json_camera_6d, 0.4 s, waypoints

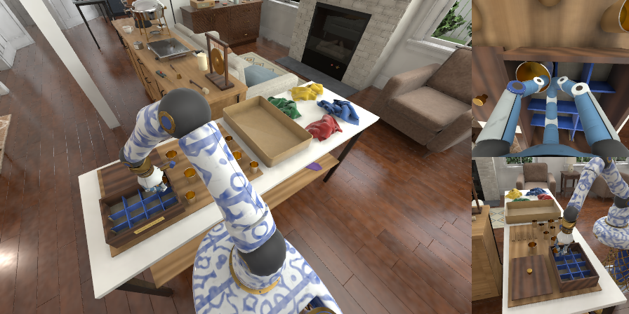R -325 131 778, -1 54 84, 4 84 -54, 0, tips 0 -11 147, 5 5 146, -3 5 145. Base. Camera 756, 0 -64 -77
{"arm": {"position": [-0.325, 0.131, 0.778], "rotation": [0.999, -0.023, 0.032, 0.037, 0.840, -0.541], "gripper": 0.000, "thumb": [0.000, -0.011, 0.147], "index": [0.005, 0.005, 0.146], "middle": [-0.003, 0.005, 0.145]}, "base": [0.000, 0.000, 0.000]}

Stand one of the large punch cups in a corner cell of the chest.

{"arm": {"position": [-0.325, 0.125, 0.770], "rotation": [0.999, -0.023, 0.031, 0.036, 0.841, -0.540], "gripper": 0.019, "thumb": [0.000, -0.021, 0.146], "index": [0.015, 0.009, 0.146], "middle": [-0.014, 0.010, 0.146]}, "base": [0.000, 0.000, 0.000]}
